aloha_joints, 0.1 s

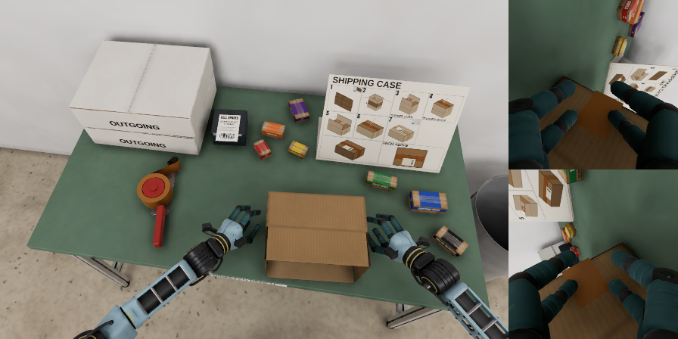R joints 24 57 -39 111 -126 28 22, 572 -171 90, 72 53 -45, -52 0 -85, 35, tips 19 -26 131, 19 26 131, -19 25 131, -19 -26 131. L joints 40 66 -60 112 -133 19 39, 571 185 91, 74 -51 -45, 52 0 85, 35, tips 19 25 131, 19 -26 131, -19 -26 131, -19 25 131. Torso joints 610. Base. Camera 172 120 1062, 50 6 -86, 8 -100 -2
[0.701, 1.156, -1.042, 1.946, -2.317, 0.337, 0.684, 0.31, 0.019, 0.025, 0.131, 0.019, -0.026, 0.131, -0.019, -0.026, 0.131, -0.019, 0.025, 0.131, 0.415, 0.995, -0.675, 1.937, -2.196, 0.487, 0.390, 0.31, 0.019, -0.026, 0.131, 0.019, 0.026, 0.131, -0.019, 0.025, 0.131, -0.019, -0.026, 0.131, 0.610, 0.000, 0.000, 0.000]

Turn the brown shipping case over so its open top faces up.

[0.343, 1.049, -0.747, 1.950, -2.793, 0.192, 0.832, 0.31, 0.019, 0.025, 0.131, 0.019, -0.026, 0.131, -0.019, -0.025, 0.131, -0.019, 0.025, 0.131, 0.234, 0.923, -0.584, 1.945, -2.468, 0.269, 0.390, 0.31, 0.019, -0.025, 0.132, 0.019, 0.026, 0.131, -0.019, 0.025, 0.131, -0.019, -0.025, 0.132, 0.610, 0.000, 0.000, 0.000]
